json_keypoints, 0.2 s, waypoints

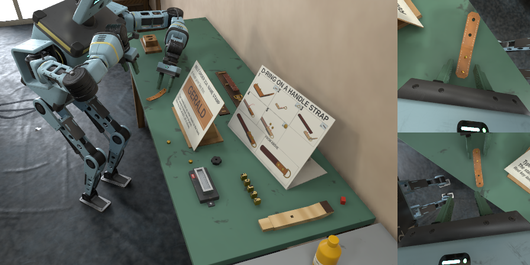R 344 0 170, 3 29 -96, 100 0 3, 49. L 421 134 18, -4 -57 -82, -100 7 0, 48. Base. Camera 1265 -1156 967, -35 70 -63, 89 45 0
{"right": {"points": [341.0, -34.1, 285.0, 309.8, 0.2, 169.0, 378.7, 0.1, 171.0]}, "left": {"points": [426.4, 202.1, 116.7, 387.6, 136.0, 18.3, 455.4, 131.1, 18.4]}, "base": [0.0, 0.0, 0.000]}

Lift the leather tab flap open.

{"right": {"points": [347.8, -33.5, 277.0, 316.4, 2.0, 161.5, 385.4, 1.3, 163.1]}, "left": {"points": [426.5, 206.8, 138.0, 387.8, 140.7, 39.7, 455.6, 135.8, 39.7]}}
